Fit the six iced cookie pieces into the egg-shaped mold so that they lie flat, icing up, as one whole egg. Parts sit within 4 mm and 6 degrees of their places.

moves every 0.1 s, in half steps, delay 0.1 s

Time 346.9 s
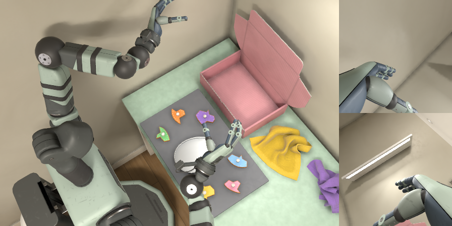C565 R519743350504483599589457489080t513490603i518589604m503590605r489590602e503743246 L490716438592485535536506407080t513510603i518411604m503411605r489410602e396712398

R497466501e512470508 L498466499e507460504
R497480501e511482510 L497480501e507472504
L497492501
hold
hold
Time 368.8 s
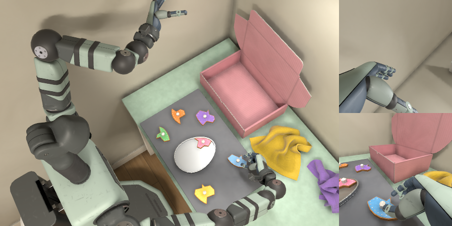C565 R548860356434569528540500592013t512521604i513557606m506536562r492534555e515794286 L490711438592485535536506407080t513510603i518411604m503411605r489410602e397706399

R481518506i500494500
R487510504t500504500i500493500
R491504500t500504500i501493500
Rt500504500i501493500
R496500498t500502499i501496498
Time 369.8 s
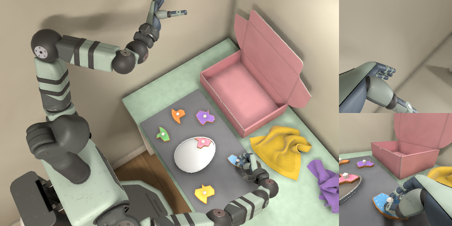C565 R545864357434569528539500592004t513526604i513549606m506536560r492534553e515796286 L490711438592485535536506407080t513510603i518411604m503411605r489410602e397706399

R498498499
hold
R498498499m500500499r500500499
hold
hold
R498484499
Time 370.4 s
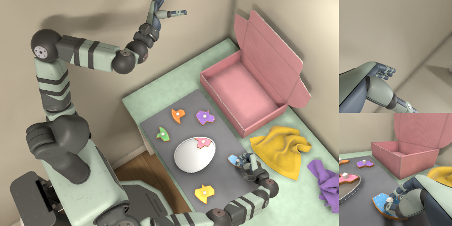C565 R545864357433569528539500592004t513526604i513549606m506536559r492534552e515796286 L490711438592485535536506407080t513510603i518411604m503411605r489410602e397706399

R495470502501502498500
R489450508501510498500
R482440513500520500500
R471440517500528500500e514436442
R460454518500534500500e506452440
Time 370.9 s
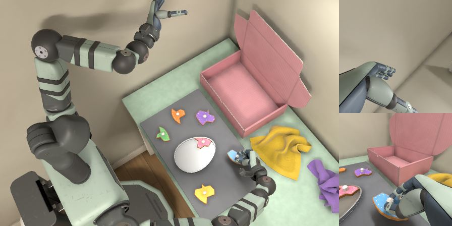C565 R542853360438569537551500586004t513526604i513549606m506536559r492534552e519782275 L490711438592484535536506407080t513510603i518411604m503411605r489410602e397706399

R452468518500536500500e501470449
R448478518500538500500
R443486516500538500500
R440490512500538500500
R433496508502538501500
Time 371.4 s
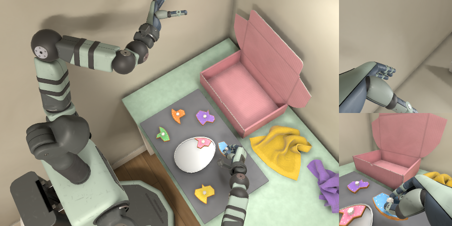C565 R531847365452570554575500566004t513526604i513549606m506536559r492534552e519776265 L490711438592485535536506407080t513510603i518411604m503411605r489410602e397706399

R431498507502538501500
R426502505500540500500
R424504504500538500500
R419508501500538500500
R418510498501538498500
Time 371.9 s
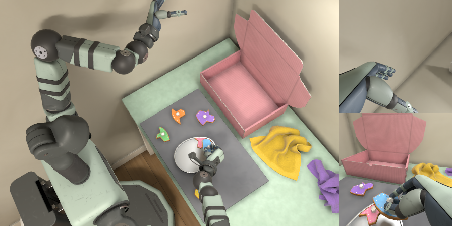C565 R510848367476569568594500533004t513526604i513549606m506536559r492534552e518781267 L490711438592485535536506407080t513510603i518411604m503411605r489410602e397706399

R414514497501538498500
R412518493500538500500e492528613
R415520490499534502500e485486661
R429520489498530499500e471474658
R446520491499522497500
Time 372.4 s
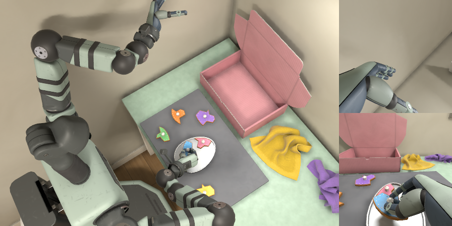C565 R490853366498569572600500503004t513526604i513549606m506536559r492534552e515784298 L490711438592485535536506407080t513510603i518411604m503411605r489410602e397706399

R465518493501514498500
R483510494
R496502494500502500500
R500500496
hold
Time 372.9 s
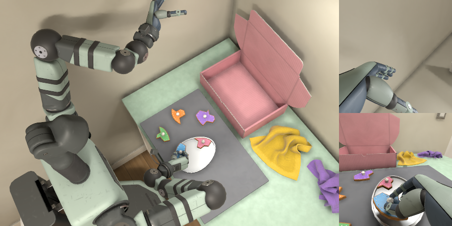C565 R485855365503569572600500496004t513526604i513549606m506536559r492534552e511785306 L490711438592485535536506407080t513510603i518411604m503411605r489410602e397706399

hold
R498504499498500499500
R499512497496498498500
R500518496
R499520497500498500500t501503500
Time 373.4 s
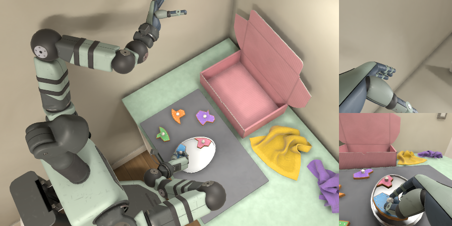C565 R485857365503570571600499497004t513526604i513549606m506536559r492534552e511786306 L490711439592485535536506407080t513510603i518411604m503411605r489410602e397706399

R498518499
R499514497
R496510498
R495510497t500502499i500498499
R496510498t500501500i500499500
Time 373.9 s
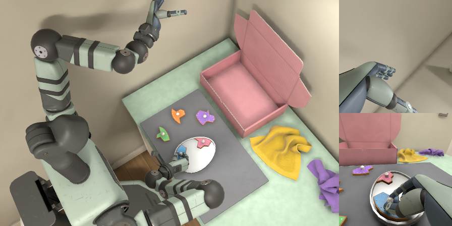C565 R485862365502570571600499498004t513526605i513549606m506536559r492534552e510788308 L490711439592485535536506407080t513510603i518411604m503411605r489410602e397706399

R496506498t500499500i500501500
R496502498
R498502499t500499500i500501500
Rt500499500i500501500
R499500497t500497500i499503500
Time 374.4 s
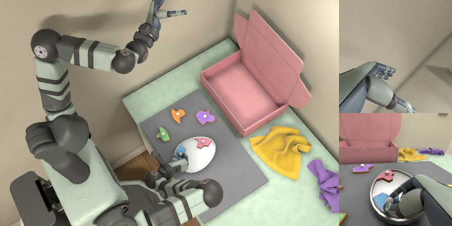C565 R485863365502570571600499498006t513524605i513551606m506536559r492534552e509789308 L490711439592485535536506407080t513510603i518411604m503411605r489410602e397706399

Rt500496500i499504500
Rt500497500i500505500m500500501r500500501
Rt500499500m500500502r500500502
Rt500502500i500501500r500500503
R498486499t500500499i500502500m499500502
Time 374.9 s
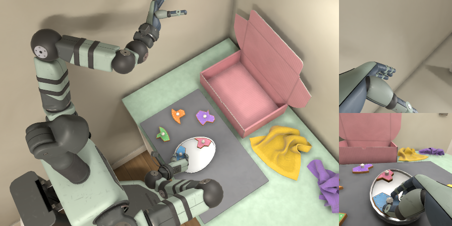C565 R485863365502570571600499498012t513521605i513556606m506536561r492534554e509789308 L490711439592485535536506407080t513510603i518411604m503411605r489410602e397706399

R500472500500498500500t500499500
R504456506502492501500t500499500
R507442513503484499500
R507444522504476500500
R504456527506468501500
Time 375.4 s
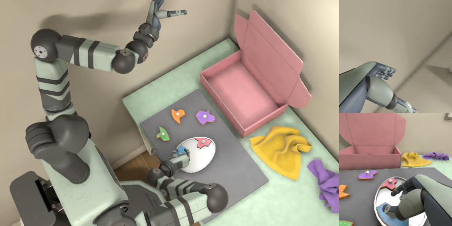C565 R485853367496570572600499506013t513521604i513557606m505536562r492534555e513784304 L490711439592484535536506407080t513510603i518411604m503411605r489410602e397706399

R502470528508464502500
R498482526508462502500e516500438
R493494523506462501500
R486500520505462503500
R479504519505462503500
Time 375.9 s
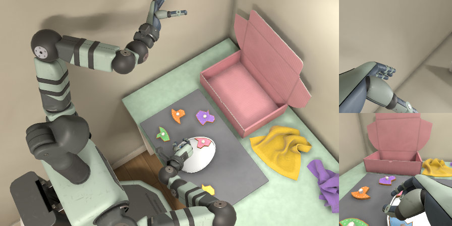C565 R484848375469565570591500541013t513521604i513557606m505536562r492534555e518781289 L490711438592485535536506407080t513510603i518411604m503411605r489410602e397707399

R476510517505462503500
R471514512504466505500
R473514509504474505500
R477514506504480502500
R479514505502486501500
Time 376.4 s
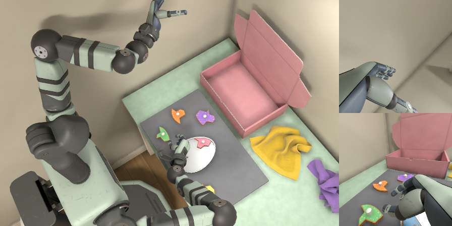C565 R477851378449561561577500564013t513521604i513557606m505536562r492534555e517781291 L490711438592485535536506407080t513510603i518411604m503411605r489410602e397707399

R487508503
hold
R498498499500500500500
hold
R498500499
R492508507
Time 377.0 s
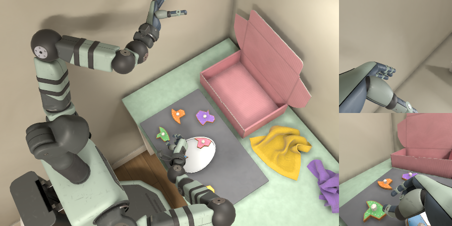C565 R475852379447561559575500566013t513521604i513557606m505536562r492534555e517781292 L490711438592485535536506407080t513510603i518411604m503411605r489410602e397707399

R483518516
R476526526
R471532530
R471536530
R476534526t500502500i500497500
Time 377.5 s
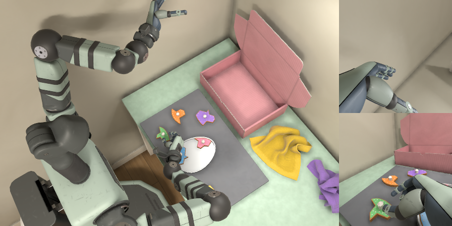C565 R470859384447561559575500567013t513521604i513557606m505536562r492534555e514787298 L490711439592485535536506407080t513510603i518411604m503411605r489410602e397707399

R481526520t500505500i500494500e485532517
R485518512t500505500i500494500
R490510506t500505500i500493500
R495504502t500504500i501493500
R497502501t500504500i501493500
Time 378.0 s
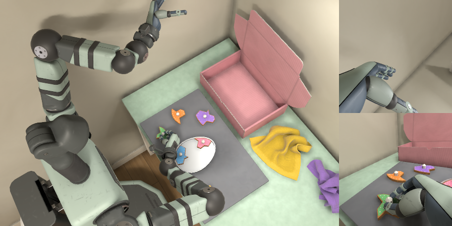C565 R466864389447561559575500566004t513526605i513550606m505536562r492534555e510794303 L490711438592485535536506407080t513510603i518411604m503411605r489410602e397706399

Rt500503499i501496498m500500499
Rt500502499m500500498r500500499
Rr500500498
Ri500497499m500500498
hold
hold
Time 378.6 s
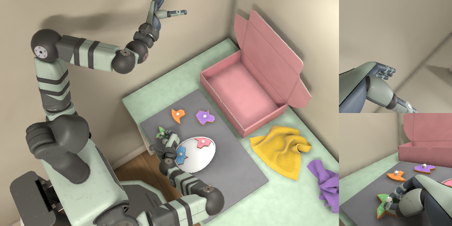C565 R466864389447561559575500566004t513526604i513549606m505536560r492534553e510794303 L490711439592485535536506407080t513510603i518411604m503411605r489410602e397707399

R502500496
hold
hold
hold
R499486497
R502472496
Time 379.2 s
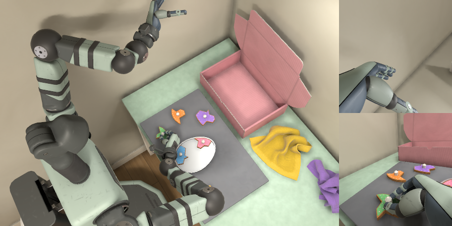C565 R466864389447561559575500566004t513526604i513549606m505536560r492534553e511794303 L490711439592485535536506407080t513510603i518411604m503411605r489410602e397707399

R510456494502506501500
R522446487500512500500
R541444476500522500500
R557448468500530500500
R566466464500534500500
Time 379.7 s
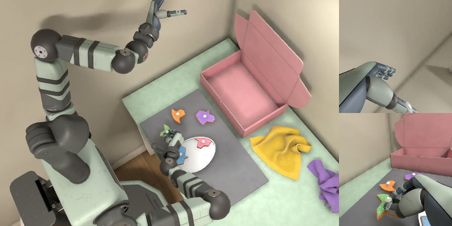C565 R474852386454561565582500557004t513526604i513549606m505536560r492534553e514786299 L490711439592484535536506407080t513510603i518411604m503411605r489410602e397706399

R570478464500536500500
R570490464500538500500
R567496465500538500500e506510462
R566502467500536500500
R567506465501536498500
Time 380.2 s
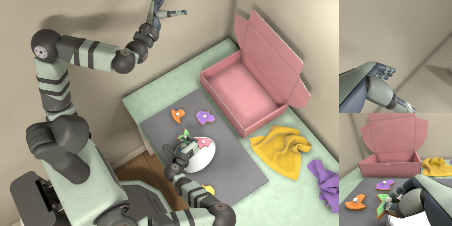C565 R495849376481561577597501524004t513526604i513549606m505536560r492534553e517784286 L490711438592484535536506407080t513510603i518411604m503411605r489410602e397706399

R567512465501536498500
R564516467500534500500
R557520471500532500500
R546522476500526500500
R531522484500518500500
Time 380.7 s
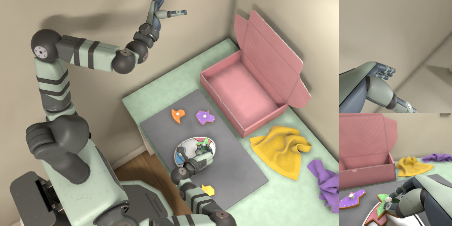C565 R512853369504561579600500495004t513526604i513549606m505536560r492534553e517788282 L490711438592485535536506407080t513510603i518411604m503411605r489410602e397706399

R519518489500512500500
R505510494
hold
hold
hold
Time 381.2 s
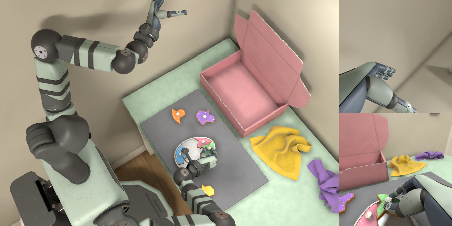C565 R515856367508561579599500490004t513526604i513549606m505536560r492534553e517789283 L490711438592485535536506407080t513510603i518411604m503411605r489410602e397706399

hold
hold
R497500501
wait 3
R496506498503500499500
R495514497504500497500
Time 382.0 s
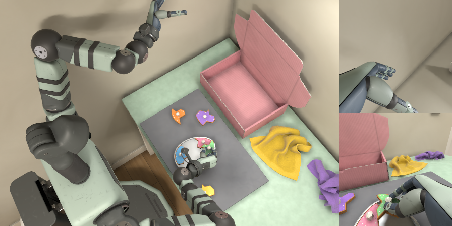C565 R515856368508561579599501490004t513526604i513549606m505536560r492534553e517790284 L490711438592485535536506407080t513510603i518411604m503411605r489410602e397706399

R496520498
R498520499
R499516497
R499512497
R500512500500496500500
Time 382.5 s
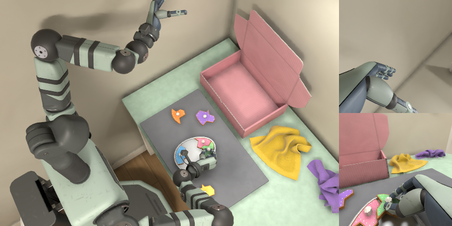C565 R514860368509559580599500490004t513526604i513549606m505536560r492534553e516790288 L490711439592485535536506407080t513510603i518411604m503411605r489410602e397706399

R502512501500494500500i500498499r500500499e498514490
R502508501500494500500t500501500i500499500
R502504501500496500500t500499500i500501500r500500501
R500502500r500500501
R498502499t500499500i500501500
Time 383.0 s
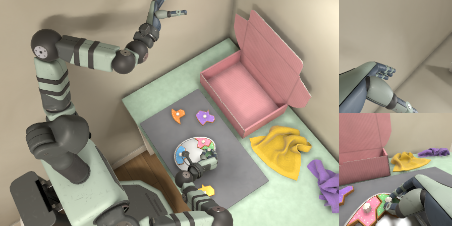C565 R515863368505560580600500494005t513525605i513549606m505536560r492534553e516792287 L490711438592485535536506407080t513510603i518411604m503411605r489410602e397706399

Rt500499500i500502500
R498500499t500497500i499504500
Rt500496500i499506500m500500501
Rt500498500m500500502r500500501
hold
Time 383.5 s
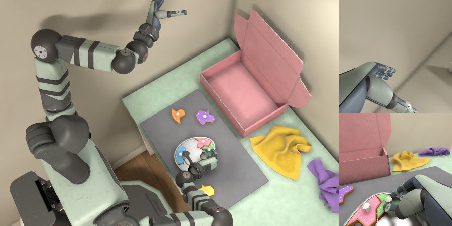C565 R515864368505559580600500494010t513522605i513553606m505536560r492534554e516792287 L490711438592485535536506407080t513510603i518411604m503411605r489410602e397706399

Rt500501500m500500502r500500501
R496488498t500499500i500502500r500500501
R496474500500498500500t500499500
R492456507500496500500
R483442516500492500500
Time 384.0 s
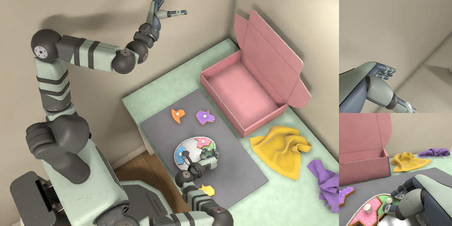C565 R515861368505560580600500494013t513521605i513557606m505536562r492534555e516791286 L490711438592485535536506407080t513510603i518411604m503411605r489410602e397706399

R466440532501484498500
R450446549501476498500
R439462563502470501500
R435480570502468501500
R436496573500468500500e489516544
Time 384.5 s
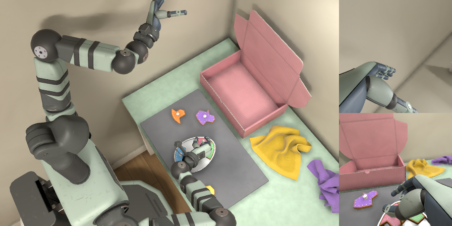C565 R505848379492559580599500511013t513521605i513557606m505536562r492534555e517786286 L490711438592484535536506407080t513510603i518411604m503411605r489410602e397706399

R438508569500470500500
R445516559500476500500
R457518550502480501500
R471520535502488501500
R483518520500494500500
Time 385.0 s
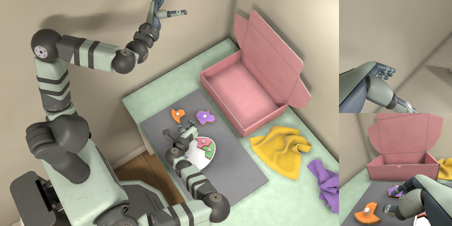C565 R489851397471558576593500536013t513521605i513557606m505536562r492534555e513791300 L490711439592485535536506407080t513510603i518411604m503411605r489410602e397706399

R494508508
hold
R499500497
hold
R497500501
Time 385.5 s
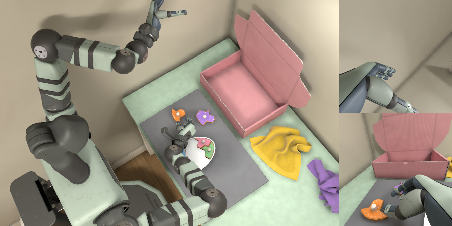C565 R487853399470559575593500537013t513521605i513557606m505536562r492534555e512792301 L490711438592485535536506407080t513510603i518411604m503411605r489410602e397706399

R493508510
R489516521
R486526531
R484532537
R484534537
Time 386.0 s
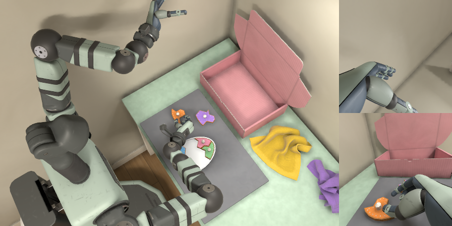C565 R485857404470559575593500537013t513521605i513557606m505536562r492534555e509794305 L490711439592485535536506407080t513510603i518411604m503411605r489410602e397706399

R485530533t500503500i500496500
R488524523t500506500i500493500
R492516516
R495510509t500505500i501493500
Rt500505500i501493500
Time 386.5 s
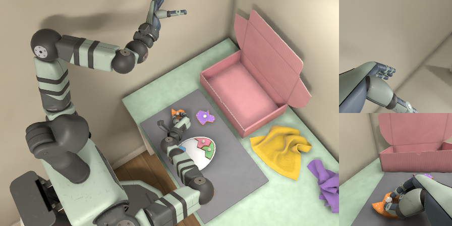C565 R482864412470559575593500537005t513526605i513551606m505536562r492534555e503800313 L490711439592485535536506407080t513510603i518411604m503411605r489410602e397706399

R498502499t500501500i501497499
Rt500503499i501496498m500500499r500500499
Rm500500498r500500498
hold
R499496497m500500498
R499486497500498500500e506498492
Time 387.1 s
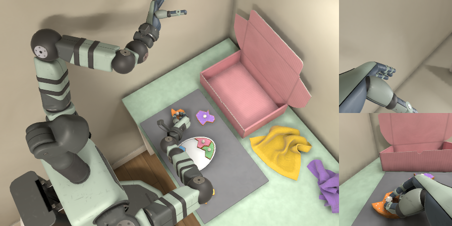C565 R482864412470559575593500537004t513527605i514550606m505537561r492534554e502801313 L490711439592485535536506407080t513510603i518411604m503411605r489410602e397706399

R501472494
R505454482500494500500
R507440468500486500500
R513440444500476500500
R518448426500468500500
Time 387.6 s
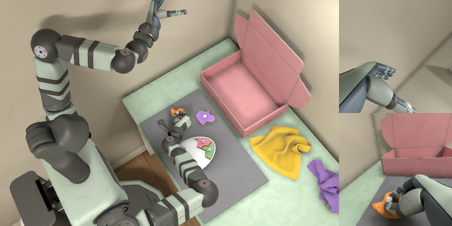C565 R483854408465559573590500544004t513526605i514550606m505537560r492534553e510792305 L489711439592484535536506407080t513510603i518411604m503411605r489410602e397707399

R520464416502464501500
R520478412502462501500e533460414
R520490413500462500500e524470413
R520496416500462500500
R520502416500462500500
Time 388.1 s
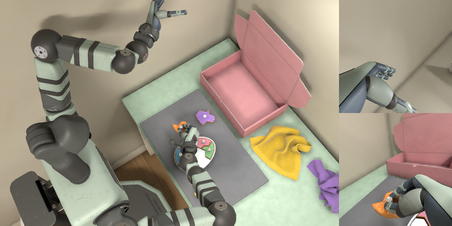C565 R488848387445559559573500568004t512526605i514550606m505537560r492534553e518782287 L490711438592485535536506407080t513510603i518411604m503411605r489410602e397707399

R519508415500460500500
R518512417500462500500
R519516420500462500500t502503499i500497499m500500499r500500499
R515522427500466500500
R513524439500472500500
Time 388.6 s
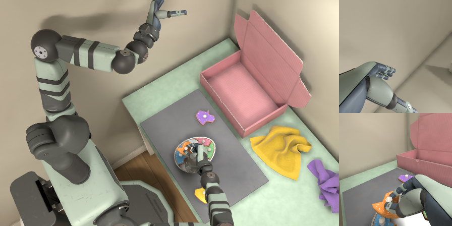C565 R493851362427559535543500590004t513526605i513549606m505537559r492534553e519777270 L490711438592484535536506407080t513510603i518411604m503411605r489410602e397707399

R508522459499482502500
R504518475500488500500
R499510488500494500500
hold
hold
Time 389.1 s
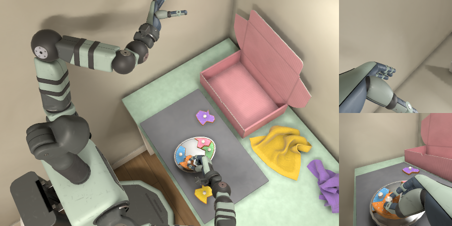C565 R495856354423558525531500595004t514526604i513549606m505537559r492534552e519778269 L490711438592485535536506407080t513510603i518411604m503411605r489410602e397707399

hold
Rt499503499
hold
R499500502
hold
hold
